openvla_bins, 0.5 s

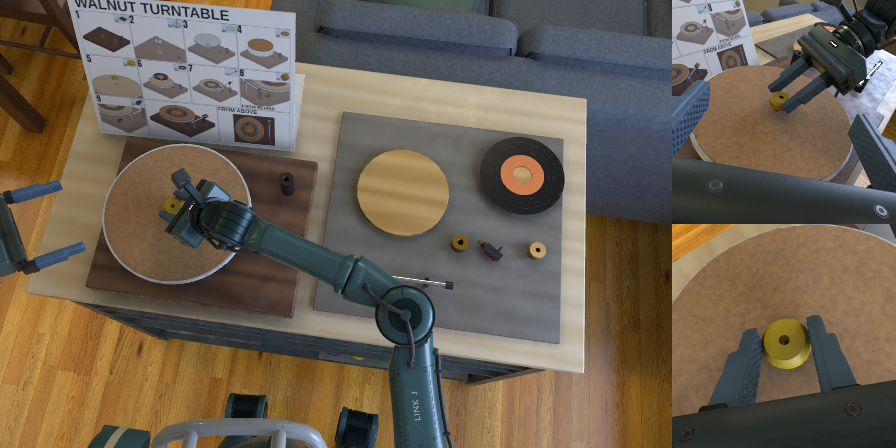R -299 -33 1069, -66 -16 73, 50 -82 27, 36. L -442 -11 951, 87 -34 37, 45 85 -28, 108. Base. Camera 1137, 0 -31 -95

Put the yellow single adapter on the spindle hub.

126 132 142 128 128 128 64 128 128 128 128 128 128 251 128 128 128
